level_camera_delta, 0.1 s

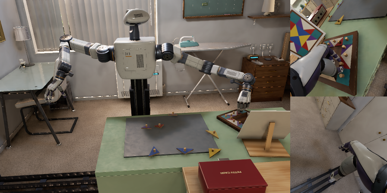R -619 663 1454, 0 100 0, -67 0 -74, 96, tips 15 -12 123, 21 106 124, 4 106 125, -13 107 122, -28 104 102. L 601 792 1431, -2 100 0, 50 1 87, 7, tips 15 -31 125, 16 -63 126, 6 -43 72, -10 -41 63, -21 -39 57. Base. Camera 1684, -2 42 91, 100 4 0

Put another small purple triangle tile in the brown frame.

R500500500t500500500 L500499500500500500502t500501500i499500499m500500502r500500502l500500502 B500500500
